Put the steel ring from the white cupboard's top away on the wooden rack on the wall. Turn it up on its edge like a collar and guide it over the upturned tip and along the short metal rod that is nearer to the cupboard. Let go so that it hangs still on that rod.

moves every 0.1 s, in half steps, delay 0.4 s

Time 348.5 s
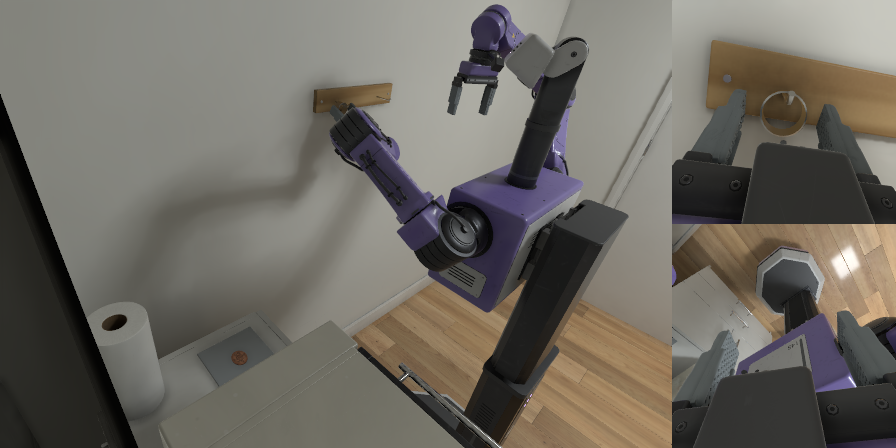C531 R598560513500600500596500528094e668546535 L511574555439463570575500566068e515561446

L576510413e527456481
L569514418
L556514434
L539512455
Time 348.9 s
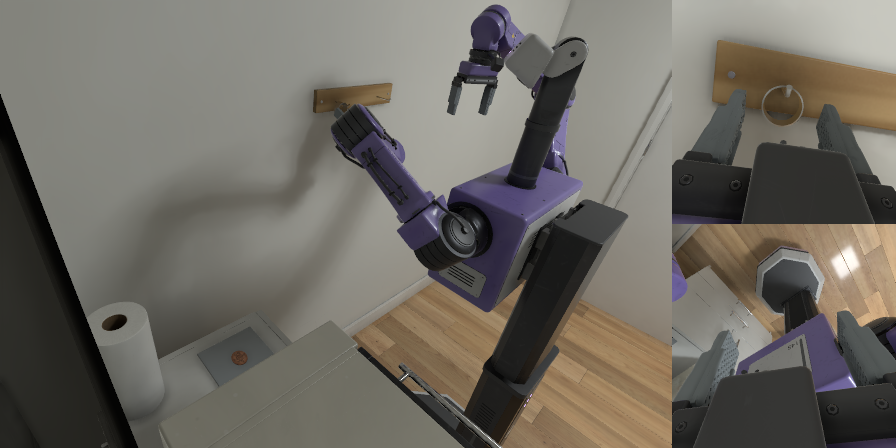C531 R598560513500600500596500528094e668546535 L517575548439464570575500566068e517556443

L520506475
hold
L501500497
hold
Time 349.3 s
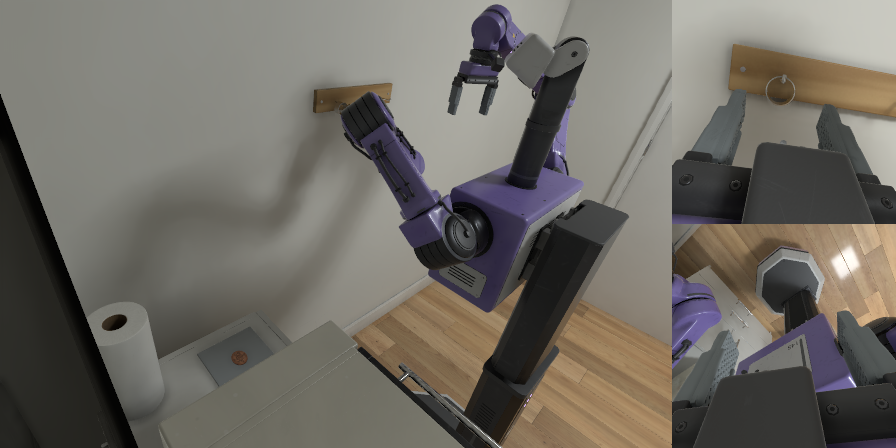C531 R598560513500600500596500528094e668546535 L529577535439464570575500566068e522549441

hold
hold
hold
hold
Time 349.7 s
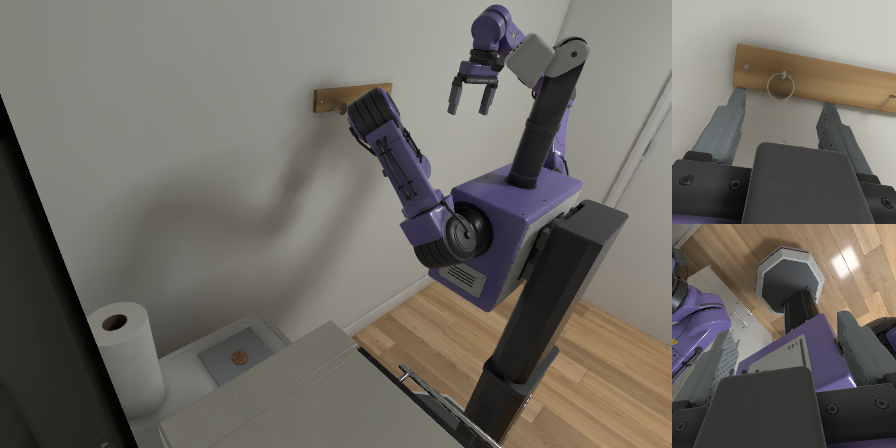C531 R598560513500600500596500528094e668546535 L530578533438464570575500566068e523549441

hold
hold
hold
hold
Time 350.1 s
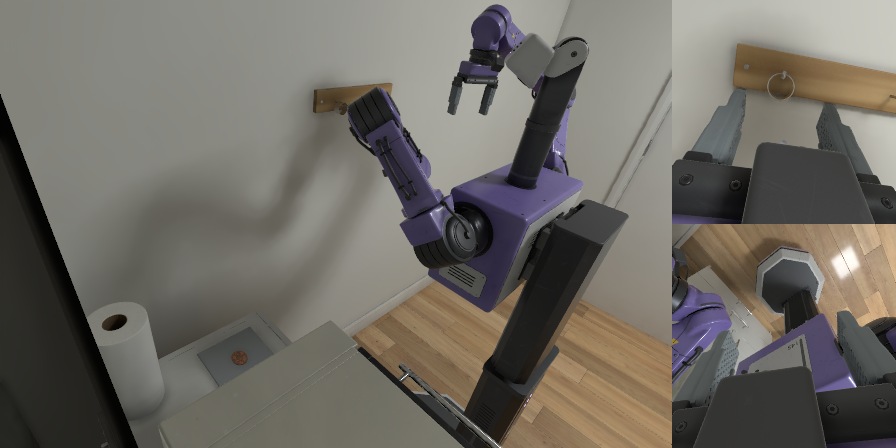C531 R598560513500600500596500528094e668546535 L530578533438464570575500566068e523549441

hold
hold
hold
hold
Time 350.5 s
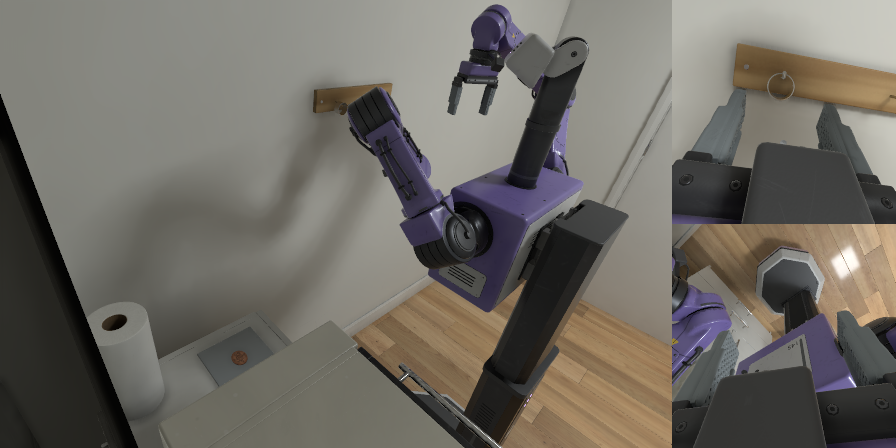C531 R598560513500600500596500528094e668546535 L530578533438464570575500566068e523549441

done
